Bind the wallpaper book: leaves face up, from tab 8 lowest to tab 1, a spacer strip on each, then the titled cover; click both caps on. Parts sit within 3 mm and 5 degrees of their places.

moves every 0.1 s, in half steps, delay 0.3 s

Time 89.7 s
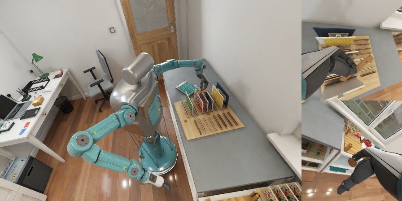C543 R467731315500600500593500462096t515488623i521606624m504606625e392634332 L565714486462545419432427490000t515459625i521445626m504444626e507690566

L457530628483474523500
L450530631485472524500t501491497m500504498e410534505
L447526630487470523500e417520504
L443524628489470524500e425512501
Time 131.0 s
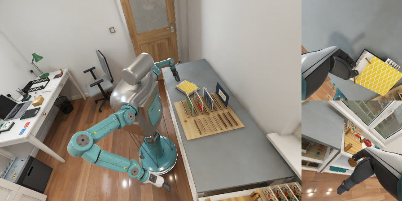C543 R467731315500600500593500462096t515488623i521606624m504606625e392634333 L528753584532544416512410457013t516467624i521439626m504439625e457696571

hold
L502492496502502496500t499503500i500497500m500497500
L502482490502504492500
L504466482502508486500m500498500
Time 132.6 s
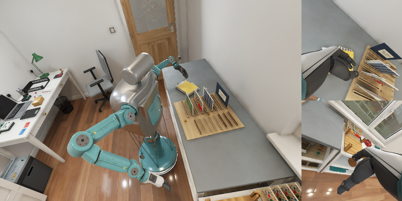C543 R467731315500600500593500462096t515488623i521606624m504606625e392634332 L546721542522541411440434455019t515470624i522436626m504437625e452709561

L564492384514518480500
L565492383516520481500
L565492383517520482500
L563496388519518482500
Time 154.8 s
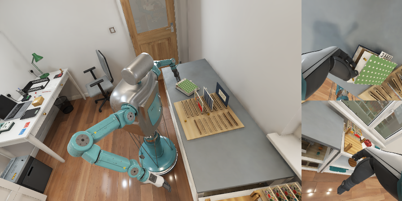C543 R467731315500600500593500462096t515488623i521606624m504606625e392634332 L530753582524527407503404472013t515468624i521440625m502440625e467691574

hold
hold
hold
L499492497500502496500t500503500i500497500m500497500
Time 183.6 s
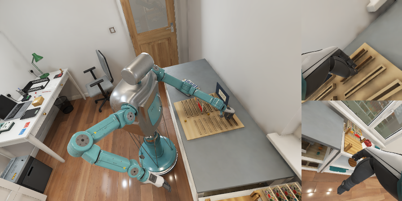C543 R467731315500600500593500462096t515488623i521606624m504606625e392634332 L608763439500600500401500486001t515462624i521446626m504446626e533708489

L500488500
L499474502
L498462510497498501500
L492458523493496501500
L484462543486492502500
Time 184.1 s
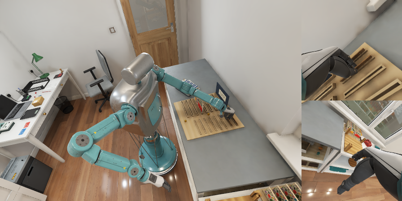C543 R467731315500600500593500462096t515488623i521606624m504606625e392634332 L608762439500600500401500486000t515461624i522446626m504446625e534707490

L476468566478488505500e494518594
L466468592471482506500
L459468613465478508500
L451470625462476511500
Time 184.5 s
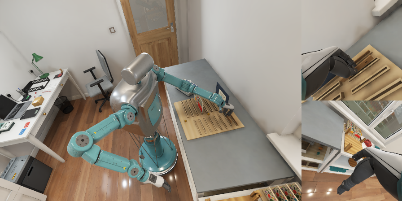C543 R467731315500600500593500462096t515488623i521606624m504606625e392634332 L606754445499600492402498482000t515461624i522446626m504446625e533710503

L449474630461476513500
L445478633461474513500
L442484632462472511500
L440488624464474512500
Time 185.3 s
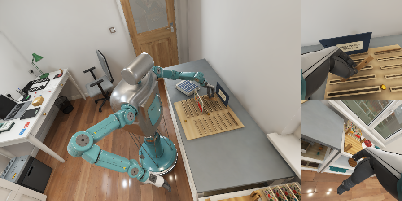C543 R467731315500600500593500462096t515488623i521606624m504606625e392634332 L584743493498582443415469458000t515461624i522446625m504446625e503709557

L433490617470470517500
L429490621470470517500
L426488622471468520500
L424486621471468520500
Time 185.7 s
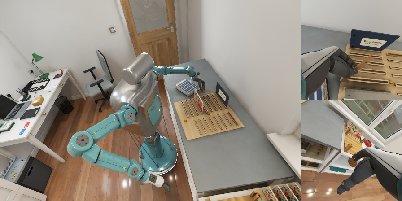C543 R467731315500600500593500462096t515488623i521606624m504606625e392634332 L571741516504567426428451451000t515461624i522446625m504446625e480706566

L423486619470468522500
L421490618471466524500
L423494614470464526500
L427502605468462527500
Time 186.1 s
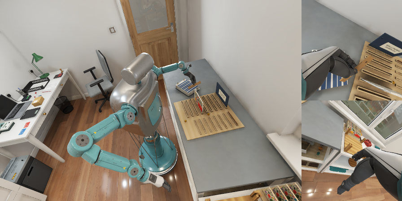C543 R467731315500600500593500462096t515488623i521606624m504606625e392634332 L556737541515552416447432449000t515461624i522446625m504446625e461708565

L432512594467460529500
L442526577467460529500
L454534560470462528500
L466538544473466525500
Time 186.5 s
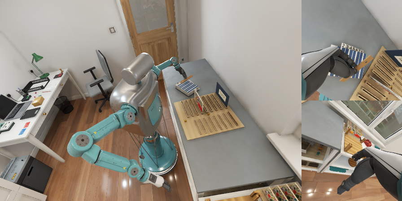C543 R467731315500600500593500462096t515488623i521606624m504606625e392634332 L541735563530536412474414456000t515461624i522446625m504446625e453705564

L476538533477472520500
L483536523484478517500
L488534516488484512500
L492528507492490507500
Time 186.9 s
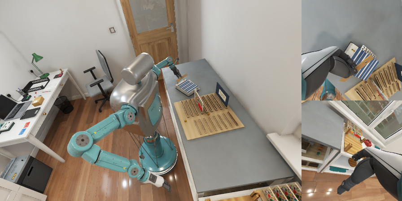C543 R467731315500600500593500462096t515488623i521606624m504606625e392634332 L533742575547525415501404472000t515461624i522446625m504446625e452705564

L497522503
L499512502499498502500
hold
hold
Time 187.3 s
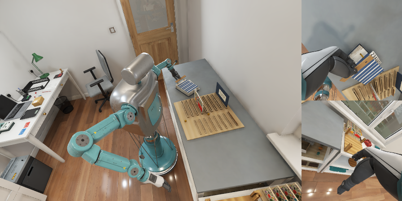C543 R467731315500600500593500462096t515488623i521606624m504606625e392634332 L531748578554521419510402481000t515461624i522446625m504446625e453707563

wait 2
L500502500499500502500
L503506499497502505500
L503510497495502506500
L503510499
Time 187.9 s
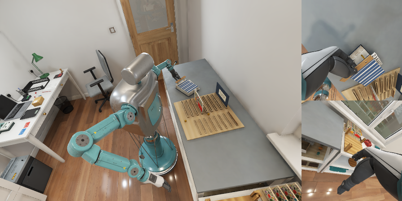C543 R467731315500600500593500462096t515488623i521606624m504606625e392634332 L531749578555521419511402481000t515461624i522446625m504446625e453707564

L500512500
L500512500
L500510500t501494498i499506498m500504498
L500510500
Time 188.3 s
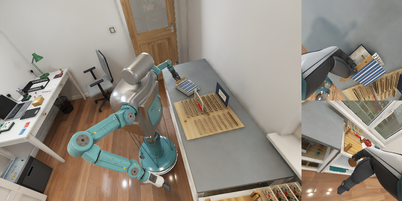C543 R467731315500600500593500462096t515488623i521606624m504606625e392634332 L531751578553521418514402484000t515461624i522446625m504446625e455707564

L500510500
L500508500
hold
hold
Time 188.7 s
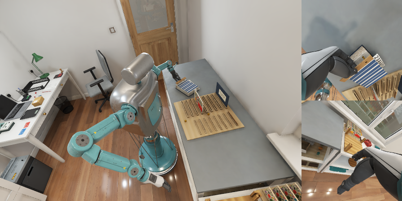C543 R467731315500600500593500462096t515488623i521606624m504606625e392634332 L531753578553521418514402484000t515462624i521447625m504446625e456708564

hold
Lt501496499i500503499m500502499
L498500499502500501500t500499500i500501500m500501500
L498500499506500505500t500501500i500499500m500499500
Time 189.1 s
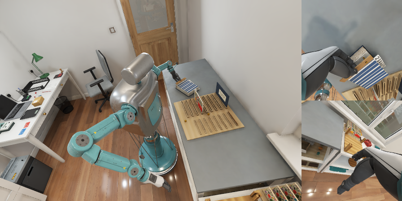C543 R467731315500600500593500462096t515488623i521606624m504606625e392634332 L531754578553521418514402484000t515462624i521447625m504446625e456708564

L498498499512500508500t500502500i500498500m500498500
L500496500516500509500t500502500i500498500m500497500
L499496502516500509500t500503500i500497500m500497500
L497498507510500507500t500503500i500495500m500495500
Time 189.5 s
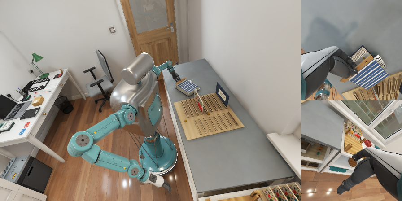C543 R467731315500600500593500462096t515488623i521606624m504606625e392634332 L531754578553525419516403481002t515463624i521446626m504445625e455707564

L491498514i500495500
L485498522
L480494528
L479484532
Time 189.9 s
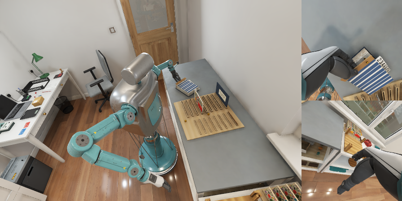C543 R467731315500600500593500462096t515488623i521606624m504606625e392634332 L531754579551535421521406472010t515466624i521442626m504441625e453705565

L482476529
L490482517
L495492506
hold
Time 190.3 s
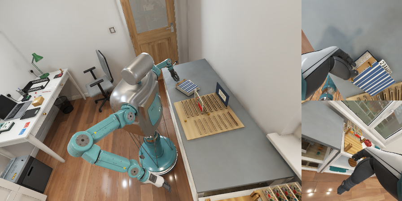C543 R467731315500600500593500462096t515488623i521606624m504606625e392634332 L527751585551535421521406472012t515467624i521439626m504439625e453702567

hold
hold
L505498494503502497500t500503500i500497500m500497500
L510492487507506494500
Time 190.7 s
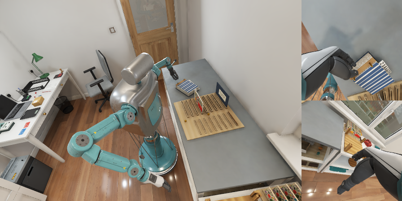C543 R467731315500600500593500462096t515488623i521606624m504606625e392634332 L526750587551535421521406472012t515467624i521439626m504439625e453702567

L520484476512512488500
L532476464519518482500
L544472448525524474500
L553470434530528468500
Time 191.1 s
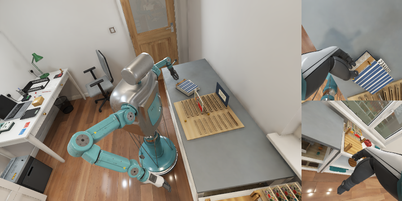C543 R467731315500600500593500462096t515488623i521606624m504606625e392634332 L528748584549536421516407467018t515469624i521437626m504437625e452702566

L555476424533532462500
L553484419531532461500
L550494415530532459500
L546502414528532458500
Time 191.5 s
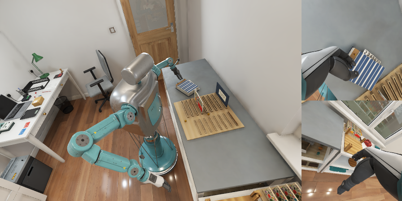C543 R467731315500600500593500462096t515488623i521606624m504606625e392634332 L538743571542544420487416447018t515470624i521436626m504436625e449706563

L542510414525532456500
L537514416521534455500
L529516419517534453500
L523514421513534453500
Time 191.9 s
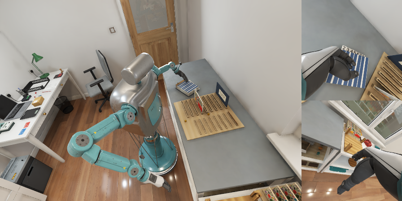C543 R467731315500600500593500462096t515488623i521606624m504606625e392634332 L548743553537549421451438439018t515470624i521436626m504436625e447714555

L517514429508534455500
L514512436505536456500
L513510442502536457500
L511510443501534459500
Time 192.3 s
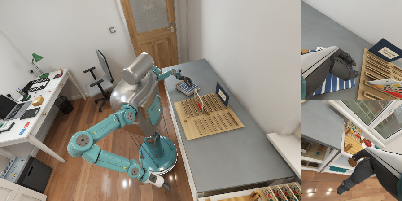C543 R467731315500600500593500462096t515488623i521606624m504606625e392634332 L553746536532545417420466450018t515470624i521436626m504436625e447722546

L509510447501532465500
L507510451500526471500
L507508461500518480500
L504508471499510488500
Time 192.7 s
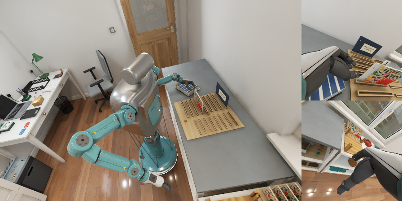C543 R467731315500600500593500462096t515488623i521606624m504606625e392634332 L555748523523538410404492472018t515470624i521436626m504436625e452729539

L502504486
hold
L500500500
hold
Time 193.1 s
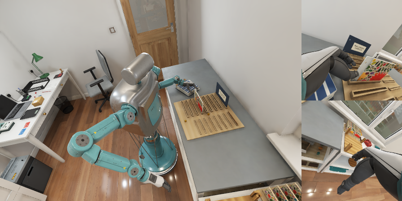C543 R467731315500600500593500462096t515488623i521606624m504606625e392634332 L556749517519535408402502481018t515470624i521436626m504436625e455731536

hold
L503504488t500494500i500506500m500505500
L505510476
L506512468i500507500m500505500
L507510470t500495500i500507499m500505500
L505508480t500496500i500507500m500505500
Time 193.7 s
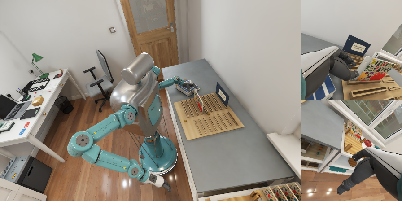C543 R467731315500600500593500462096t515488623i521606624m504606625e392634332 L556749515519535408402502481014t515467624i521439626m504439625e455732535

L502506490t500496500i500506500m500505500
L500502496i500502500m500506500
Lt501486495i498511495m501504498
Lt504471486i497520490m501508495
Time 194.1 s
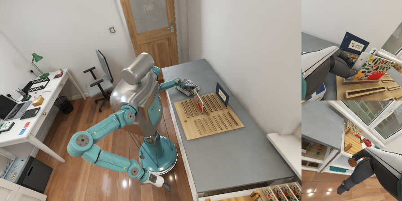C543 R467731315500600500593500462096t515488623i521606624m504606625e392634332 L557751510519535408402502481002t515462625i522446626m504445626e455733532

Lt506460476i497527484m501512492
Lt506462477
Lt506462478i496528485m501513493
hold
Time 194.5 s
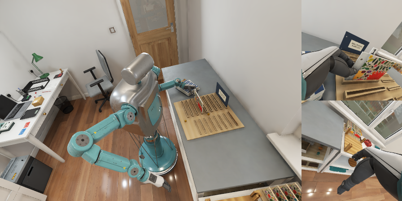C543 R467731315500600500593500462096t515488623i521606624m504606625e392634332 L557752510519535408402502481000t515460624i522448626m504447625e455733532

Li497528484
hold
L500494500
L500482500
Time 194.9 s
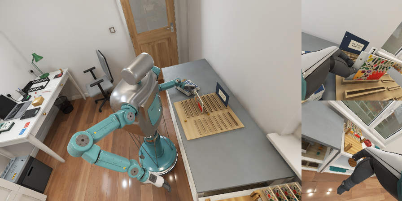C543 R467731315500600500593500462096t515488623i521606624m504606625e392634332 L557752510519535408402502480000t515459624i521448626m503447625e455733532

L502458501
L502430501
L500414504499500502500
L498412508498500504500
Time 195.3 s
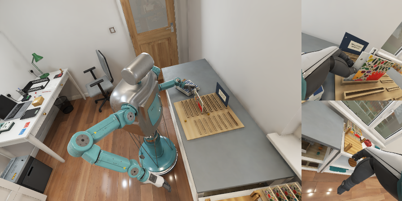C543 R467731315500600500593500462096t515488623i521606624m504606625e392634332 L557747510519536408402502481000t515459624i521448626m503447625e455732534

L496422518496500509500
L494436537492498518500
L490448559487496529500
L486460582483496541500
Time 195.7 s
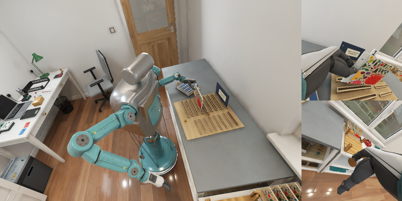C543 R467731315500600500593500462096t515488623i521606624m504606625e392634332 L557730512518536408402498480000t515459624i521448626m503448625e454728542

L482476597479494550500
L476490605478492554500
L470502607479492554500
L465512605479492556500
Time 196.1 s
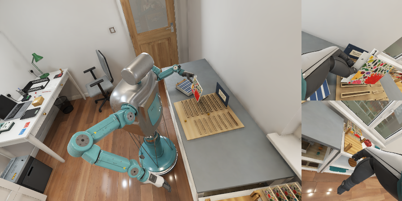C543 R467731315500600500593500462096t515488623i521606624m504606625e392634332 L554721528512529405407469479000t515459624i521448626m503448625e456718555

L461520603479490556500t505462478
L459526602479488554500
L457534597479488554500
L457542588479488556500
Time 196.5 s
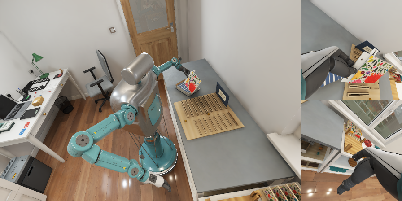C543 R467731315500600500593500462096t515488623i521606624m504606625e392634332 L547723550509518402429432481000t515459624i521448626m503448625e458707565

L459552574479486554500
L467562557481486551500
L473568540484488545500
L480566528487490538500
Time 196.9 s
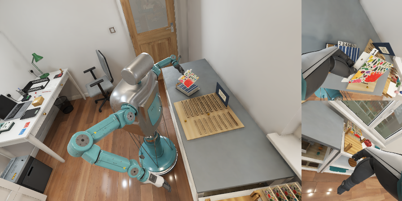C543 R467731315500600500593500462096t515488623i521606624m504606625e392634332 L538730569514506401463408489000t515459624i521448626m503448625e463699571

L487558518490492531500
L491552511492494523500
L495542506499494517500
L497528503509498513500
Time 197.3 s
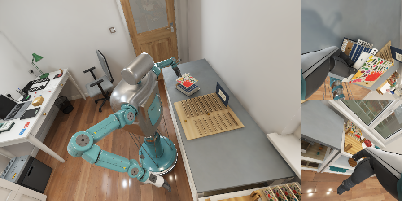C543 R467731315500600500593500462096t515488623i521606624m504606625e392634332 L534743576521500402491400498000t515459624i521448626m503448625e473698572

L497512501521500516500
L500500500530500521500
L501494498536500523500
L502492496536500523500
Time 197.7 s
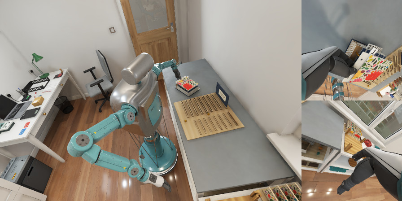C543 R467731315500600500593500462096t515488623i521606624m504606625e392634332 L533750576523508403504400492000t515459624i521448626m503448625e475698572

L502492496536500523500e480472510
L502492496536500523500e488490503
L503494499529498518500e494502499
hold
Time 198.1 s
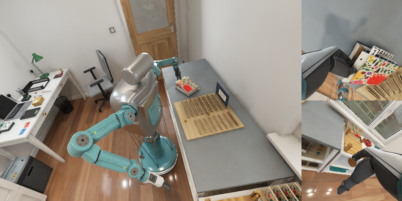C543 R467731315500600500593500462096t515488623i521606624m504606625e392634332 L533750576519537409520408467000t514459624i521449626m503447625e469691574

L500500500503500503500
hold
hold
hold
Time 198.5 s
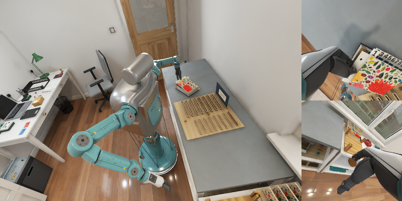C543 R467731315500600500593500462096t515488623i521606624m504606625e392634332 L533749576516549414528415456000t513459624i521449626m502446626e468691574

L500502500
L502506501500496500500
L502510501500494500500i497528484m503515491
L502510501
L502510501
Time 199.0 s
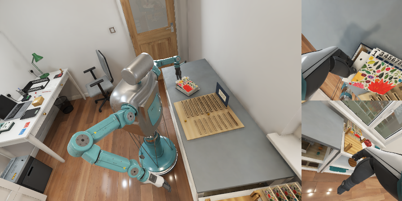C543 R467731315500600500593500462096t515488623i521606624m504606625e392634332 L534750576517549414528414457000t513459624i521449626m502446626e468691574

L500510500
L500510500
L500512500
L500512500
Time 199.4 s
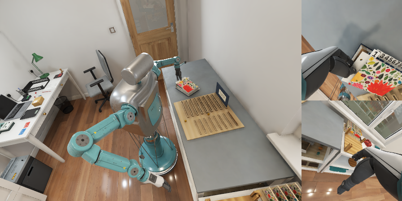C543 R467731315500600500593500462096t515488623i521606624m504606625e392634332 L534752576518548414529414458000t512459624i521449625m500446626e468692574

hold
hold
Lt509463478m504516490
hold
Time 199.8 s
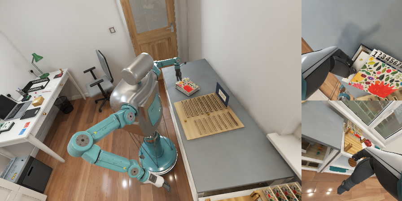C543 R467731315500600500593500462096t515488623i521606624m504606625e392634332 L534754576518548414529414458000t512459624i521449625m501446626e469693574

hold
Lm499515492
hold
hold
